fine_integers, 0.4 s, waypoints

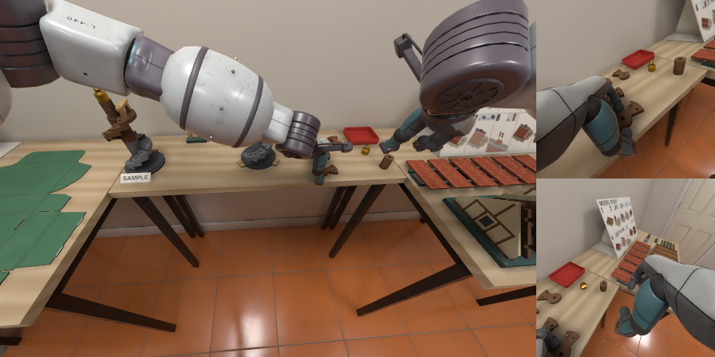R 577 -341 164, 31 6 -95, 12 -99 -2, 27, tips 24 25 133, 25 91 135, 9 55 93. L 671 -209 -1, -8 -27 -96, -94 34 -2, 26, tips 24 -26 133, 25 -91 135, 9 -54 93. Base. Camera 255 -5 433, 68 -4 -73, -6 -100 0
57713,-34111,16403,-30584,-1786,-4918,2699,2381,2543,13332,2454,9098,13541,874,5466,9263,67096,-20862,-84,16645,-23790,2635,2615,2442,-2594,13294,2478,-9056,13490,869,-5442,9252,0,0,0

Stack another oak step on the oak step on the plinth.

57744,-34220,16220,-30582,-1785,-4904,2784,2368,2537,13334,2459,9126,13533,876,5471,9231,67163,-20789,-332,16453,-23857,2713,1519,2445,-3447,13292,2578,-8176,13489,870,-5381,9229,4,-5,-1
